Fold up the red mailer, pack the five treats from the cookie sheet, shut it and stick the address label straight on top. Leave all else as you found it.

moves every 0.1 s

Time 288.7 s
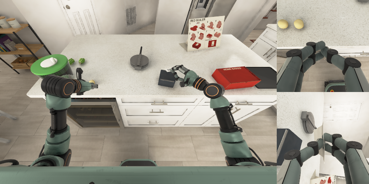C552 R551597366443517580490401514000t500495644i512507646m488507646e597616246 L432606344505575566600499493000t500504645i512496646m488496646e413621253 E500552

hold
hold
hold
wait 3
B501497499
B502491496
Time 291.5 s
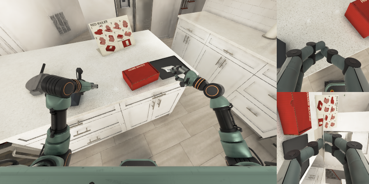C552 R550597366443517580490401514000t500495644i512507646m488506646e593616245 L432606344505575566600500493000t500504645i512496646m488496646e410621252 E500552

B509467483
B507474487
B505482491
B503490495
hold
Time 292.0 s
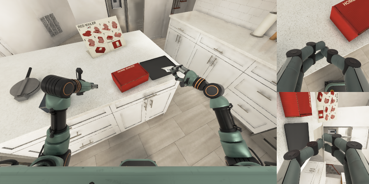C552 R550597366443517580490401514000t500494644i512506646m488506646e595616246 L432606344505575566600500493000t500504645i512496646m488496646e412621253 E500552

hold
hold
hold
hold
hold
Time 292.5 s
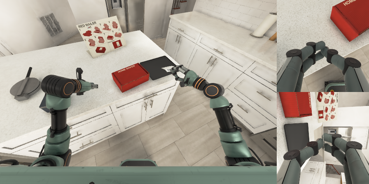C552 R551597366443517580490401514000t500494644i512506646m488506646e597616246 L432606344505575566600499493000t500504645i512496646m488496646e413621253 E500552

hold
hold
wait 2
Lt500499499
hold
R499499500 L501499500500501500500
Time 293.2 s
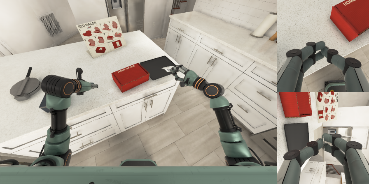C552 R551597366443517580490401514000t500494644i512506646m488506646e596616246 L432606344505575566600499493000t500505644i512497646m488496646e413621253 E500552

R484501506500497500500 L509497518501508499500
R465504515500494500500 L520494541501517498500
R454505522500492500500 L526494555502522497500
R452506524500491499500 L528495558503523497500
R452505521500491499500 L529496556505523497500
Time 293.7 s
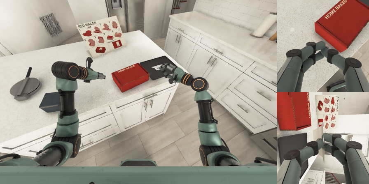C552 R533600374434517573488402513000t500494644i512506646m488506646e574621258 L443604365527573563593497464000t500505644i512497646m488496646e422616270 E500552

R454504518499492500500 L531497552506523496500
R454504518500492500500 L532500550507522496500t500498500
R456505518500492500500 L530504550508521496500
R459506518500492500500 L529511545508519496500
R462507517500493500500 L529517538508518496500t500498499
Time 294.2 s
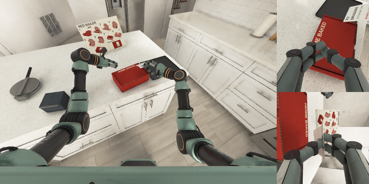C552 R511603384425517564487402511000t500494644i512506646m488506646e553617272 L459605390553564555574497433000t500505645i512497646m488496646e430604289 E500552

R464508516500493500500 L525519529508515497500i500501500
R462511516500493500500 L514511515505508498500
R464513515500493500500 L504503503502502499500
R478509508 Li500502499
R494502501
